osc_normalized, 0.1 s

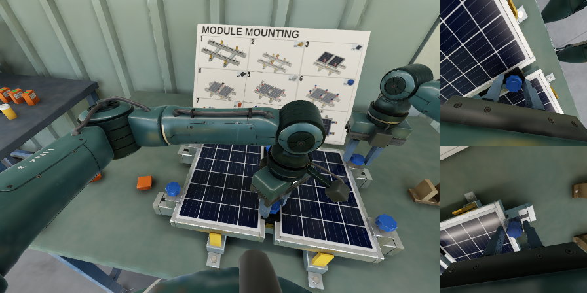R 531 -291 123, -1 -1 -100, -14 -99 1, 41. L 357 -65 123, 0 0 -100, -68 73 0, 41. Base. Head 8 43. Camera 111 12 509, 72 11 -68, 15 -99 0

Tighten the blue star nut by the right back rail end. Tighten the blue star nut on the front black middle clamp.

[0.000, 0.000, 0.000, -0.002, 0.000, 0.184, 0.99, 0.000, 0.000, 0.002, -0.001, 0.000, 0.181, 0.99, 0.000, 0.000, 0.000, 0.000, 0.000]
